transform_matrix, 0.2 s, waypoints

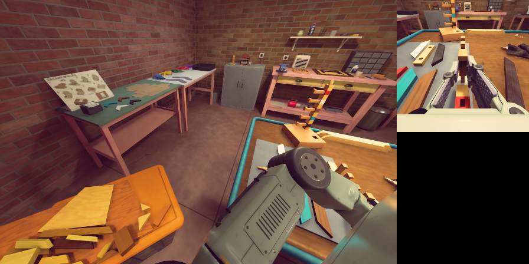R 155 -682 95, 59 -77 -26, -79 -61 0, 16. Base. Head -29 36. Camera 233 -42 577, 71 -39 -58, -48 -88 0
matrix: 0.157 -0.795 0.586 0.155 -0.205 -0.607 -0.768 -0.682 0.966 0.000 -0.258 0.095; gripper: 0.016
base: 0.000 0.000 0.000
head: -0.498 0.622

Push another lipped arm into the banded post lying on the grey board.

matrix: 0.157 -0.795 0.586 0.155 -0.205 -0.606 -0.768 -0.682 0.966 0.000 -0.258 0.086; gripper: 0.000
head: -0.483 0.622
